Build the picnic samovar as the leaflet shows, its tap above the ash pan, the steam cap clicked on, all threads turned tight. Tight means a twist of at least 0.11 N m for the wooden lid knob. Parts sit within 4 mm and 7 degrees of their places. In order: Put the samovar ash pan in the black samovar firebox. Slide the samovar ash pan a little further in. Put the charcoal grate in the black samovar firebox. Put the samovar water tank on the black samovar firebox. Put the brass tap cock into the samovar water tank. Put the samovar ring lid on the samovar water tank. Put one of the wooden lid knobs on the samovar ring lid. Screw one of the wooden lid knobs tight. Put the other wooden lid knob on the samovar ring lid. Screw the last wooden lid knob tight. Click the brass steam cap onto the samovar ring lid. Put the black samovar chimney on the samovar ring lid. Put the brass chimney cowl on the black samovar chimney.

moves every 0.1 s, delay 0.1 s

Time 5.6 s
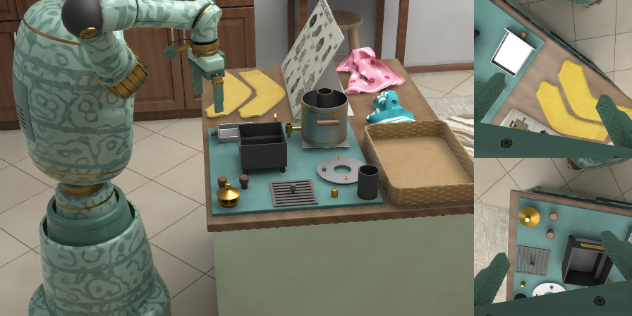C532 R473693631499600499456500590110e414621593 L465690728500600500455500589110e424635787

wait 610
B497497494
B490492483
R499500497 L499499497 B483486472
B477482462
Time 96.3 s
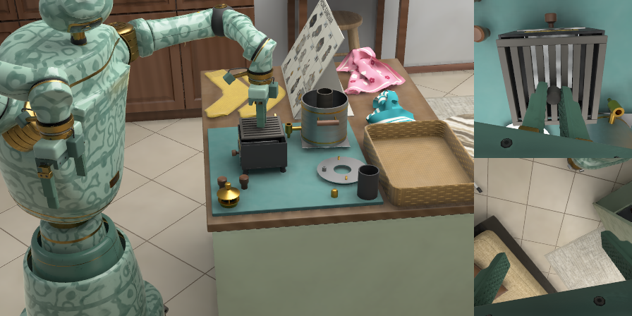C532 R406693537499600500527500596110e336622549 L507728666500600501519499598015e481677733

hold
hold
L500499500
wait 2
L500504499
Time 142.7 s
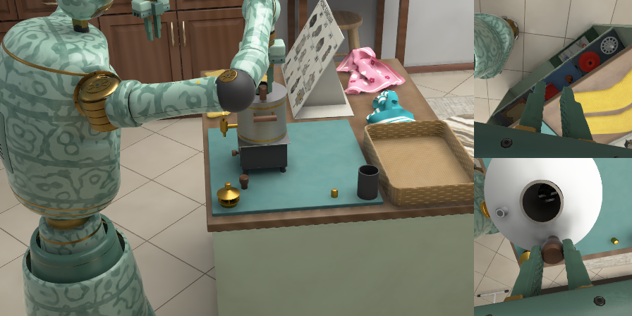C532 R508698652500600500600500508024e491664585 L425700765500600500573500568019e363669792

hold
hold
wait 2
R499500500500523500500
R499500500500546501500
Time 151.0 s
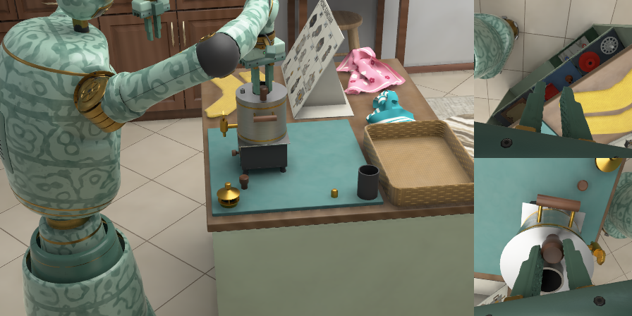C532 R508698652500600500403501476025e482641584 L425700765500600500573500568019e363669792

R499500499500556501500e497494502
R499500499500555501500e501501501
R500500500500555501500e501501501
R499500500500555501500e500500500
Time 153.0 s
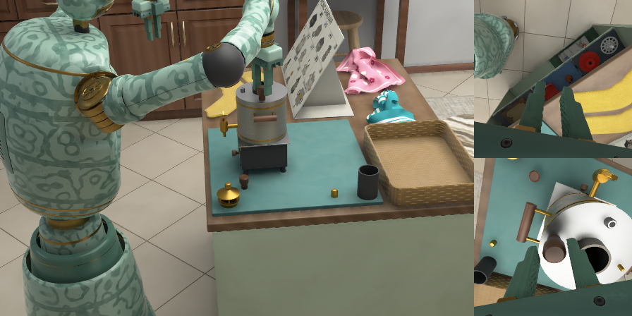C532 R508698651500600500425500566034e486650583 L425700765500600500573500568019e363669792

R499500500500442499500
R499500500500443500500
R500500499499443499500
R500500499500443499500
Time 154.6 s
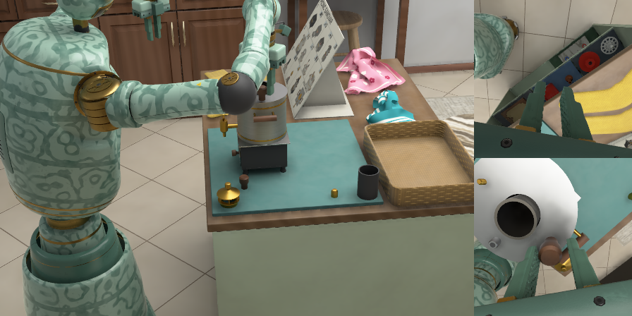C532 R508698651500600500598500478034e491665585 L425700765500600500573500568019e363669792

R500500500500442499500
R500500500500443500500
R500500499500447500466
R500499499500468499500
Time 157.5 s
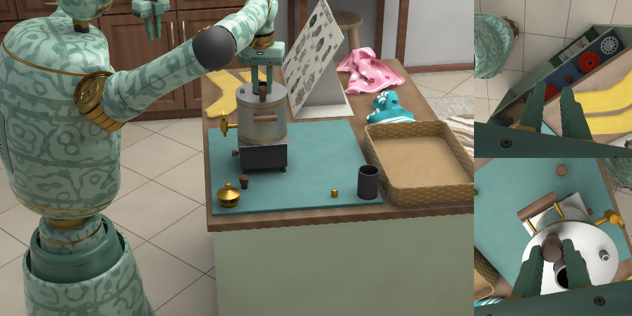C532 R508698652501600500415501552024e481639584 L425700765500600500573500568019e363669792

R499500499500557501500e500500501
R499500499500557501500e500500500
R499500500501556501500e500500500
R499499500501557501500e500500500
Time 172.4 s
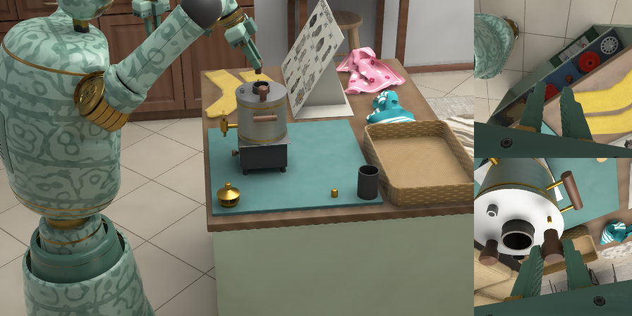C532 R507691677546588492517500599025e474626611 L425700765500600500573500568019e363670792

R500505500
R500505500
R499504499
R499504499
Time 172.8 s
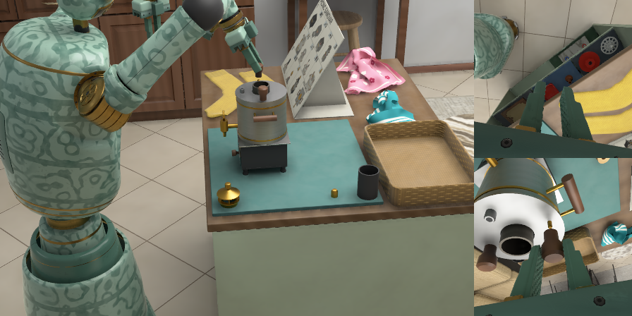C532 R507693677546588492517500599025e475627612 L425700765500600500573500568019e363670792

R499504500
R499505500
R500505500
R500505500
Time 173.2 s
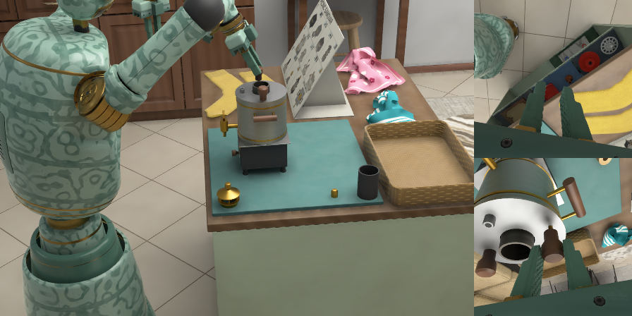C532 R507696677546588492517500599025e476628612 L425700765500600500573500568019e363670792

R499497500
hold
R499497499
hold
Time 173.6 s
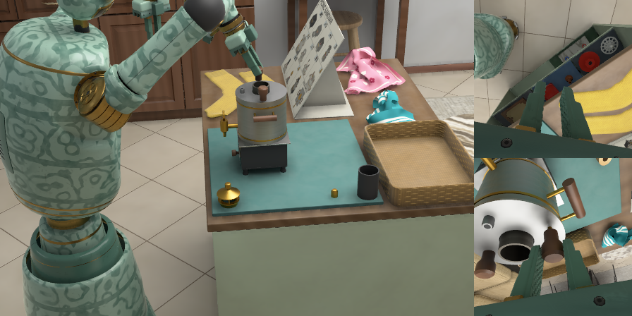C532 R507695677546588492517500599025e475628612 L425700765500600500573500568019e363670792

hold
hold
R500501500
R500503500
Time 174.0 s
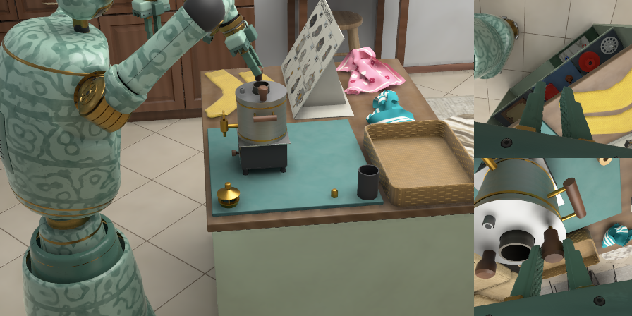C532 R507695677546588492517500599025e476628612 L425700765500600500573500568019e363670792

R500505500
R499505500
R499504499
R499499500
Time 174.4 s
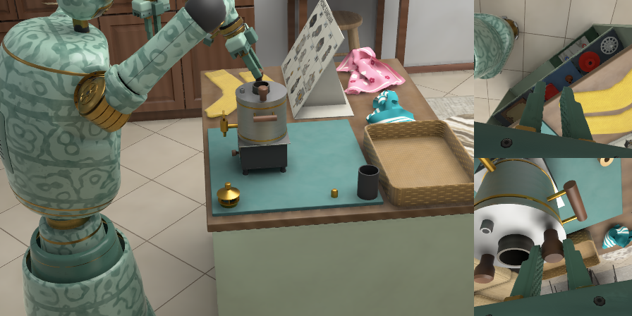C532 R507697677546588492517500599025e476629612 L425700765500600500573500568019e363670792

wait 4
R500499499
R500499499500500500511
hold
hold
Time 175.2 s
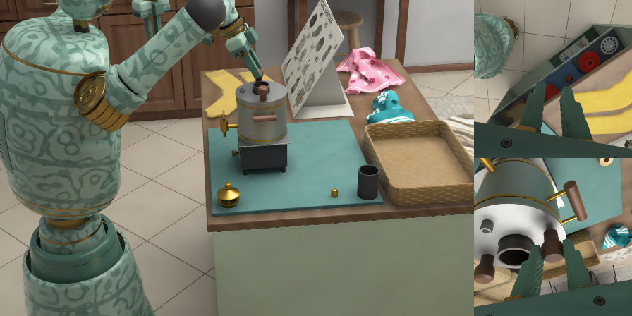C532 R507697677546588492517500599036e476629612 L425700765500600500573500568019e363670792

R499500500
R499500500501498501500
R499499500501482508500
R499498500500463516500
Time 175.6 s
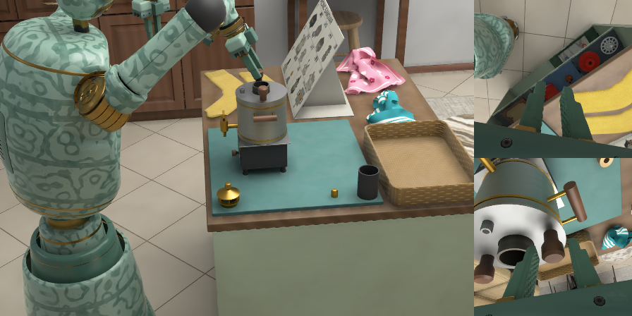C532 R506697678542591497505501600036e478631609 L425700766500600500573500568019e363670792

R500498499497454520500
R500499499494452520500
R498500500491452518500
R498500500488452515500
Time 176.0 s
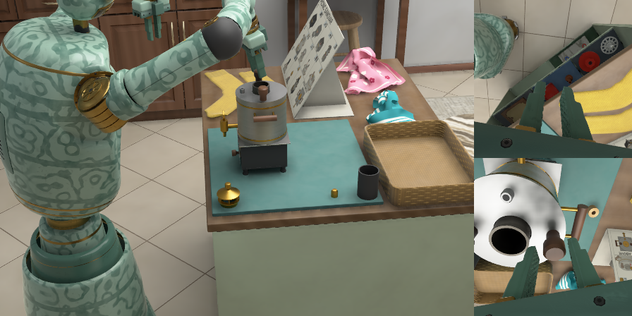C532 R506696677513599508445501584036e487644603 L425700765500600500573500568019e363670792

R499500500491452508500
R500500500497453502500
R500500499499453499500
R499500499500452498500
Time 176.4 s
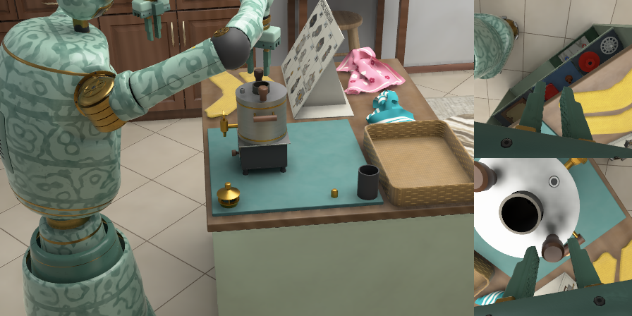C532 R506696677500600500401500515036e489651608 L425700765500600500573500568019e363670792

R499500500500453499500
R500500499500453499500
R500500499500453499500
R500499499500453499500
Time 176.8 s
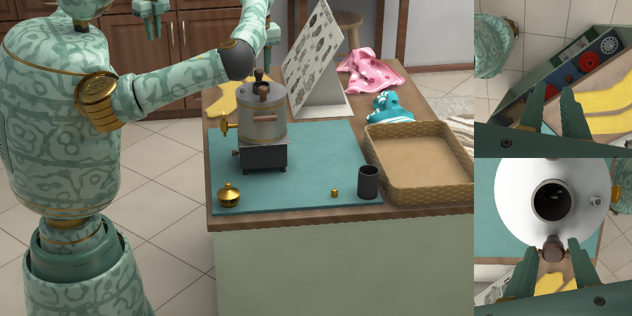C532 R506697677500600500416500445036e492658608 L425700765500600500573500568019e363670792

R499499500500453499500
R499500500500452499500
R500500500500453499500
R500500500500453499500e501507502
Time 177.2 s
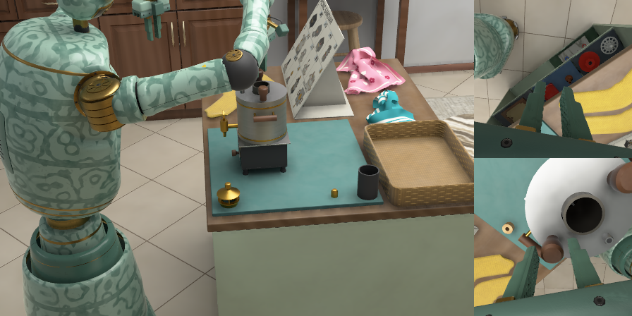C532 R506697677500600500467500406036e493665610 L425700765500600500573500568019e363670792

R499500499500453499500e500499499
R499499499501453499500e500498499
R499499500501453499500e500499499
R500499500500452499500e500501501
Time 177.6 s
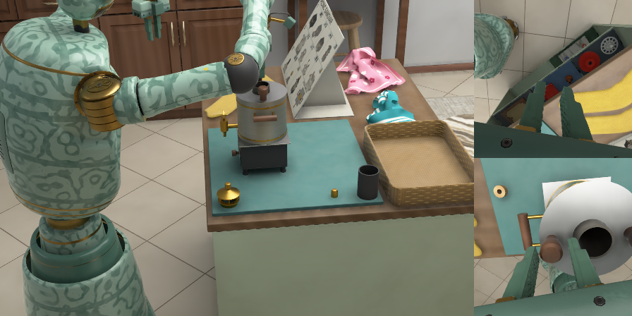C532 R506697677500600501537501407036e493665610 L425700765500600500573500568019e363670792

R500499499500452499500e500500500
R499500500500453500500e500501500
R499500500500452499500e500501500
R500501500501454499464e500499498
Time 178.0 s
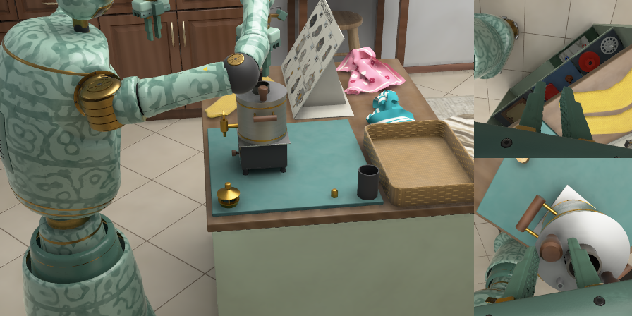C532 R506697677500600500590500456036e493665610 L425700765500600500573500568019e363670792

R500500499501470500500
R499500499500490500500
hold
R500499500500500500500
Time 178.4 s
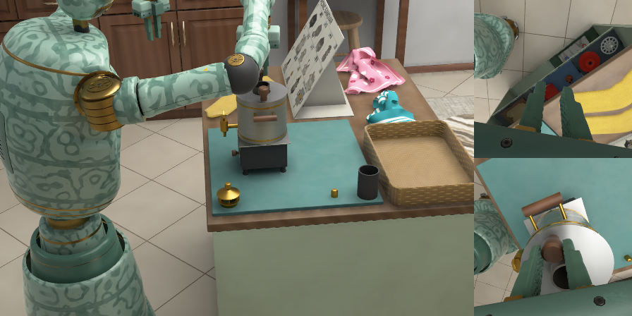C532 R506697677500600500600500491025e493665610 L425700765500600500573500568019e363670792

hold
hold
hold
R499499500500524500500
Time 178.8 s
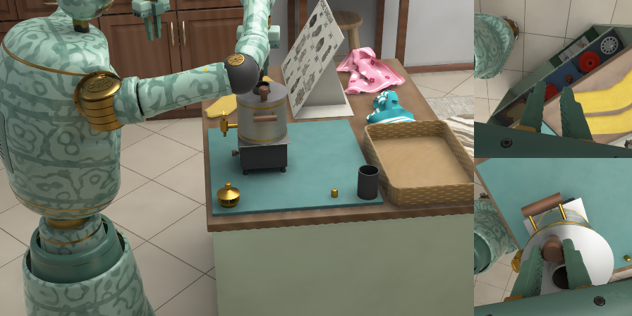C532 R506697677500600500600500491025e493665610 L425700765500600500573500568019e363670792

R499499500500547501500
R499499500500555501500
R499500500499554501500
R499500500500555501500
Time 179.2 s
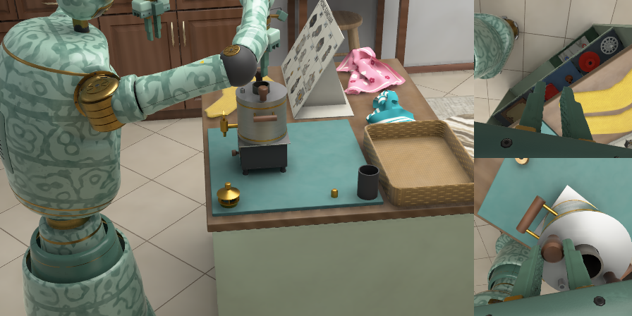C532 R506697678500600500556500417025e491657608 L425700765500600500573500568019e363670792

R499499500500554501500
R499499499500554501500
R499499500500555501500
R499499500500555501500
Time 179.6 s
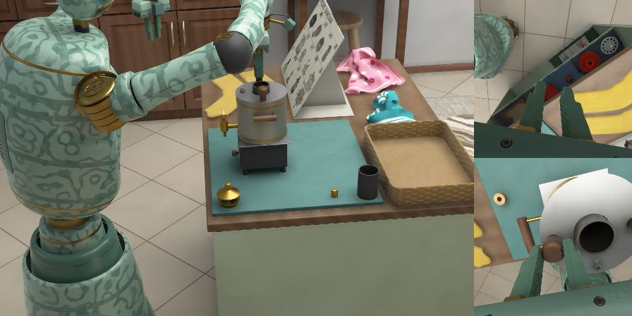C532 R506697678500600500485501401025e489649607 L425700765500600500573500568019e363670792

R499500500500554501500
R499500500500555501500e490479503
R499500500500555501500
R499500499500555501500
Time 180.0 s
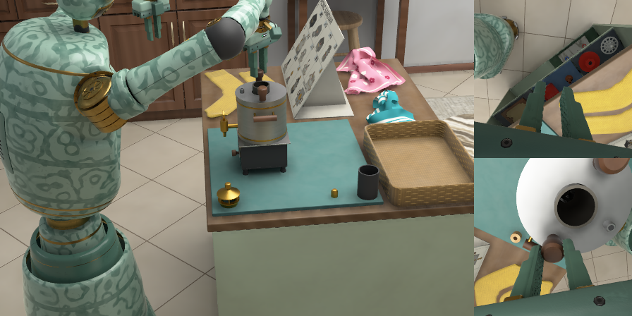C532 R506697678501600501411501454025e485640608 L425700765500600500573500568019e363670792

R499500499499555502500e494490503
R500500499499554502500e498497502
R500500500500554501500e500500501
R499500500500554501500e500500500
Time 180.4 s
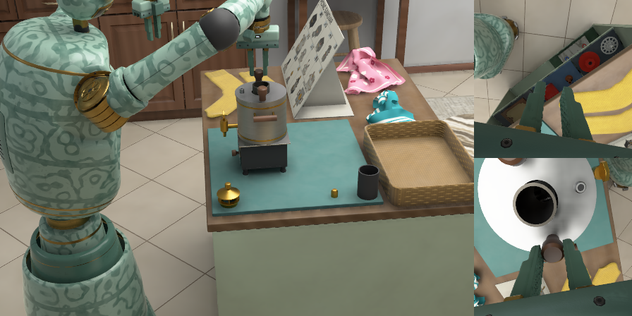C532 R506697677501600500407501536025e483638609 L425700765500600500573500568019e363670792

R499500500500555502500e500500500
R499500500500555502500e499499500
R499500500500554501500e501502499
R499499500501554501500e502503498
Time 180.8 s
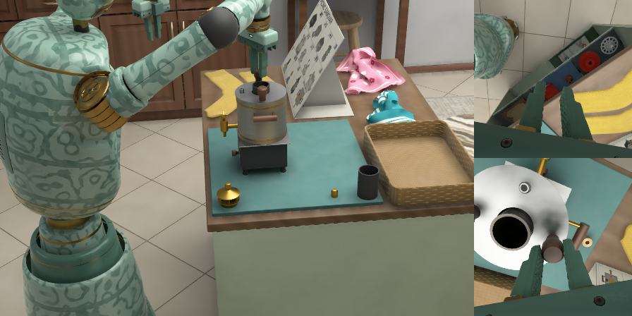C532 R506697677500600500456500590025e483637609 L425700765500600500573500568019e363670792

R499499500501554501500e500500499
R499500500500555501500e499499500
R499499500500551501510e500500499
R499499500501531501509
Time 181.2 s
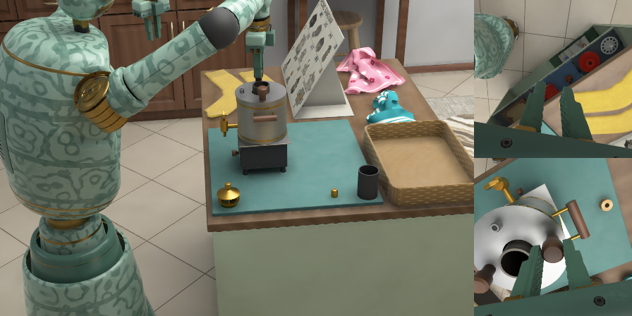C532 R506697677500600500540500591035e483637609 L425700765500600500573500568019e363670792

R499500500501510500500
hold
R500499500500496500500
R500499500500476500500
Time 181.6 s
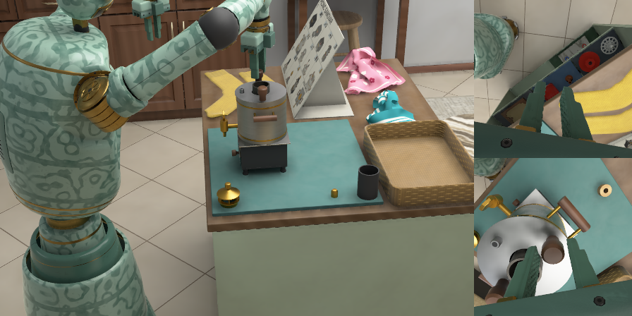C532 R506697678500600500537499593034e483637609 L425700765500600500573500568019e363669792

R500499499500454500500
R500500499500445499500
R500500499500443499500
R500500499500443499500
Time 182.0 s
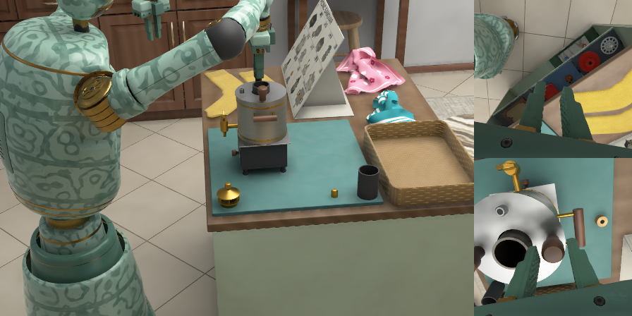C532 R506697677500600500455500590034e487645608 L425700765500600500573500568019e363669792

R500499499500444499500
R499500499500442499500
R499500500500442499500
R500500500500444499500
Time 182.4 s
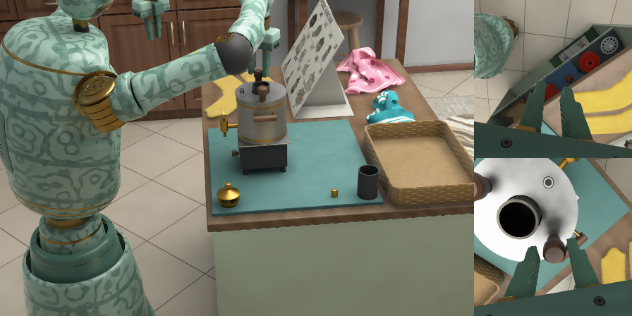C532 R506697677500600500402500522034e490654608 L425700765500600500573500568019e363669792

R500500499500444499500
R500500499500443499500
R499500500500443499500
R499500500500443499500
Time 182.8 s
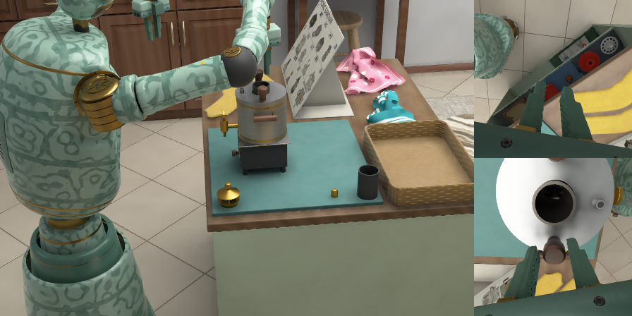C532 R506697677500600500414500449034e493662609 L425700765500600500573500568019e363669792

R500499500500443499500e502513504
R500499500501443499500e501505501
R499500499501442499500e500499498
R499500499500443499500e500500500
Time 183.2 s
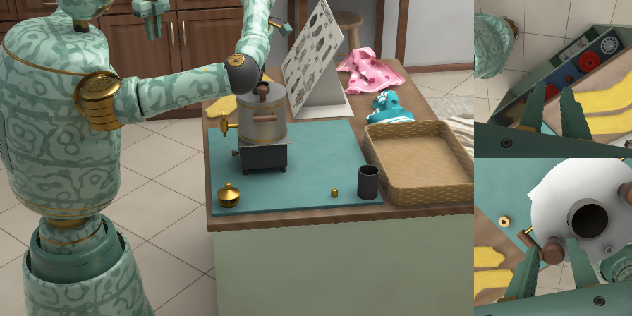C532 R506697677500600501485501401034e493665610 L425700765500600500573500568019e363670792

R499499500500443499500e500501501
R499499500500442499500e500500500
R500499500501444499500e500500499
R500499499501443499500e500501499
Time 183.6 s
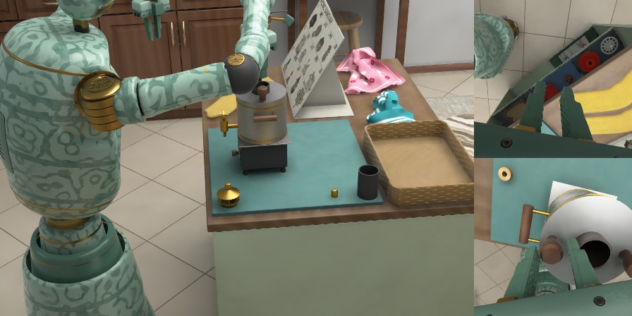C532 R506697678500600500567500426034e493665610 L425700765500600500573500568019e363670792

R500499499501444499500e500500499
R499500500500443499500e500501500
R499500500500443499500e500501500
R499500500501443499500
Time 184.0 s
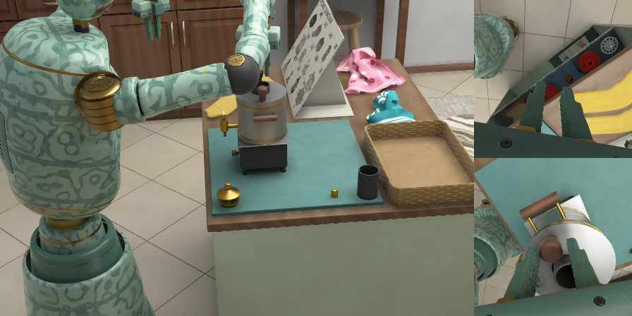C532 R506697678500600500600500504034e493666610 L425700765500600500573500568019e363670792

R500499499501447499466
R500500499500467499500
hold
R499500500500499500500
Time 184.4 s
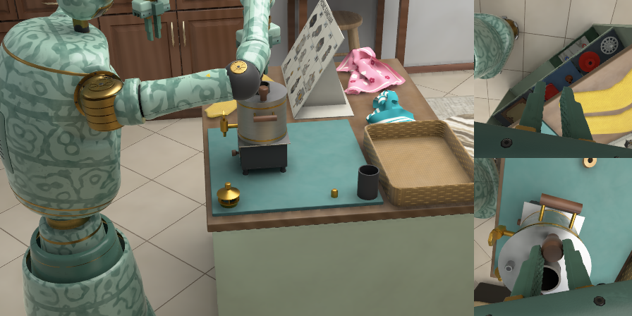C532 R506697677500600501585500553024e494670611 L425700765500600500573500568019e363670792

hold
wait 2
R500500500500524500500
R500500500500548501500
R499500500500555501500
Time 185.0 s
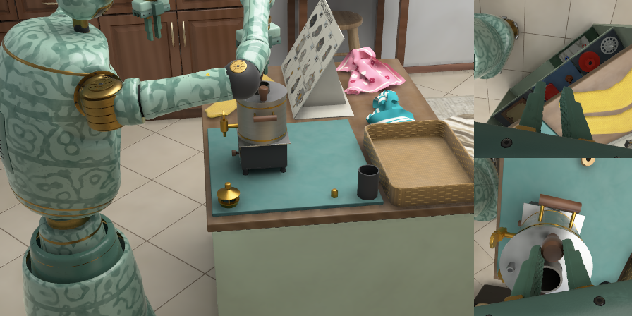C532 R506697677500600501595500530024e493666610 L425700765500600500573500568019e363670792

R499500500499556501500
R500500500499555501500
R500500500500556501500
R500500499500556501500
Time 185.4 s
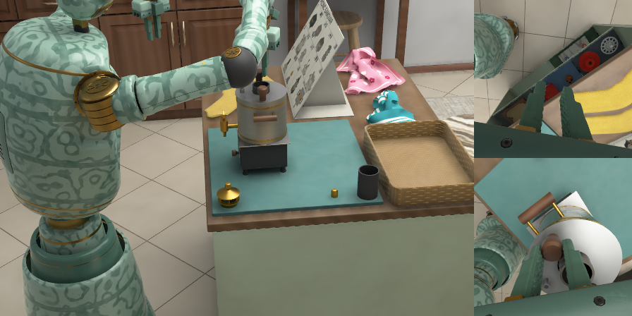C532 R506697678500600500585500447024e492658608 L425700765500600500573500568019e363670792

R500500499500555501500
R500500500500556501500
R499500500500556502500
R499500500500555502500
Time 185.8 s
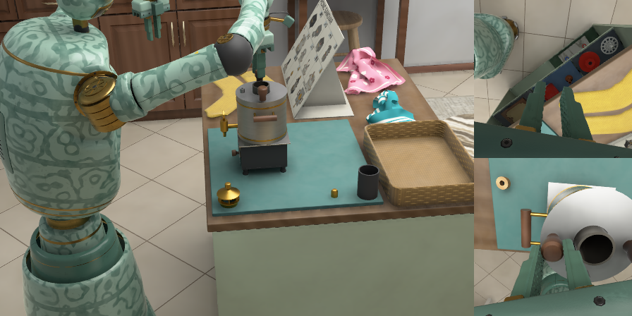C532 R506697678500600500505500400024e489649607 L425700765500600500573500568019e363670792

R499500500500556501500e490478500
R499500499500556501500
R499500499500555501500
R500500500499556501500
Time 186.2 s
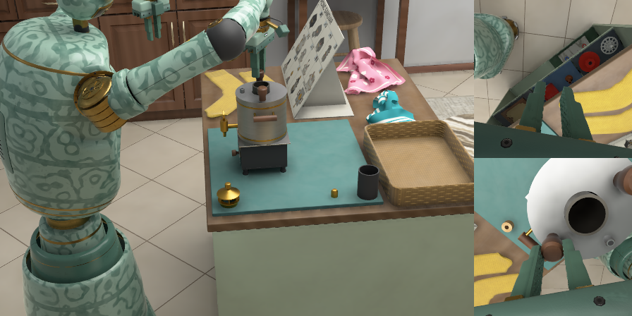C532 R506697677500600501434501424024e485641608 L425700765500600500573500568019e363670792

R499500500499555501500e493489503
R499500499500556501500e498496501
R499500499500555502500e500500500
R499500499500556502500e500500501
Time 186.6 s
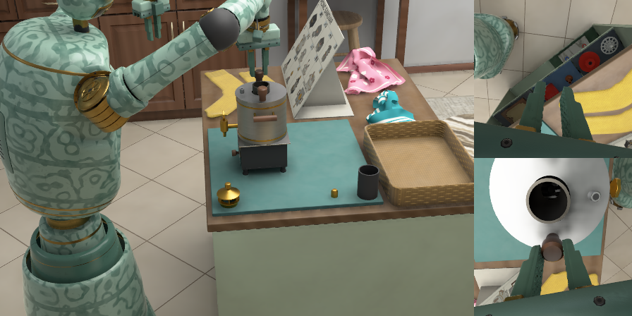C532 R506697678501600501400501500024e483638609 L425700766500600500573500568019e363670792

R499500499500556501500e500500500
R498500499500555501500e501501500
R498500500500556502500e501502500
R499500500500555502500e501502500
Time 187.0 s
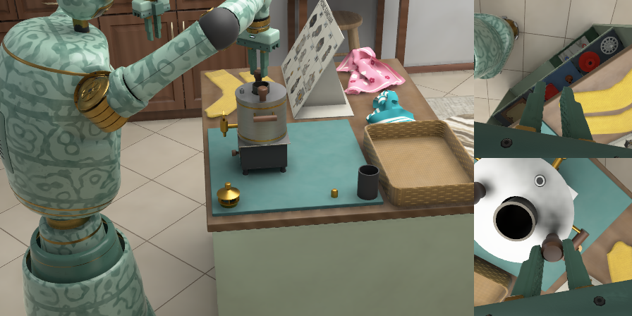C532 R506697677501600500435500576024e483637609 L425700765500600500573500568019e363670792

R499500500501555502500e500500499
R499500500501556501500e500500499
R499500500500552501510e499499500
R499500501500532501500
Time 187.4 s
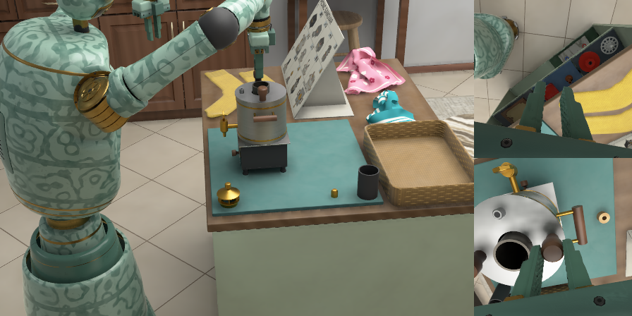C532 R506697677500600500523500597026e482637609 L425700765500600500573500568019e363670792

hold
R499499500501501500500
R500499499501496500500
R500499499500475499500
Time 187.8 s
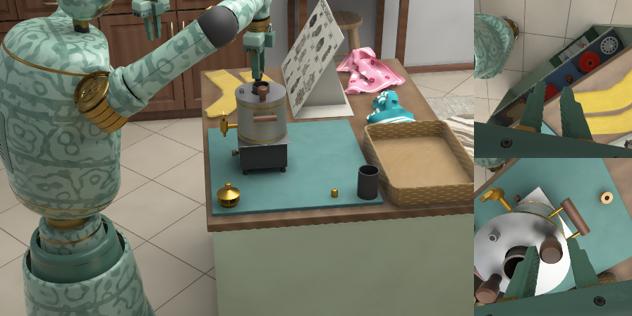C532 R506697678500600501532499595034e482637609 L425700765500600500573500568019e363670792

R500499499500454499500
R500499499500445499500
R500500499500442499500
R499500500500444499500
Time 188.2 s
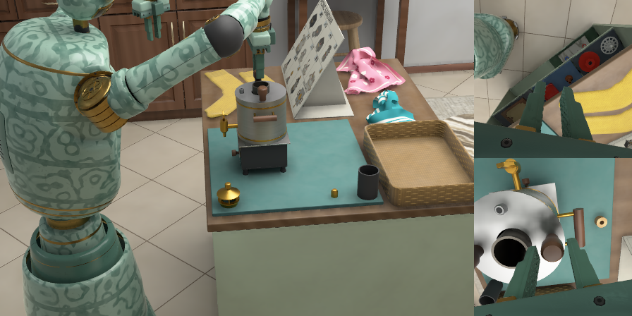C532 R506697677500600500464500593034e487645607 L425700765500600500573500568019e363670792

R499500500500443499500
R500500499500443499500
R500500499500443499500
R500499499500443499500
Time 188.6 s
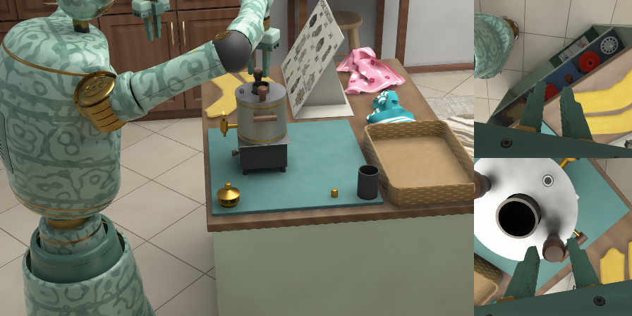C532 R506697677500600501402500520034e490654607 L425700765500600500573500568019e363670792

R500500500500444499500
R499500500500444499500
R499500499500444499500
R499500499500443499500
